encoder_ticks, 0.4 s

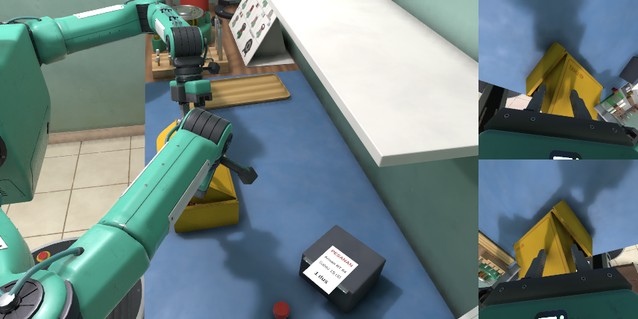R joints 108 59 -102 119 -67 67 -95, 499 -189 127, 0 42 -91, -49 -79 -37, 51. L joints 89 31 -80 113 97 -75 112, 499 -8 130, -1 -42 -91, 50 -79 36, 50. Torso joints 502. Base. Camera 448 -800 706, 16 74 -65, 98 -20 1
3275,2716,882,3397,1287,2809,967,51,3062,2401,1141,3329,3149,1197,3317,50,502,0,0,2048

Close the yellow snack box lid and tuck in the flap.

3280,2748,885,3420,1290,2819,962,73,3100,2481,1172,3434,3242,1140,3263,0,500,0,0,2048
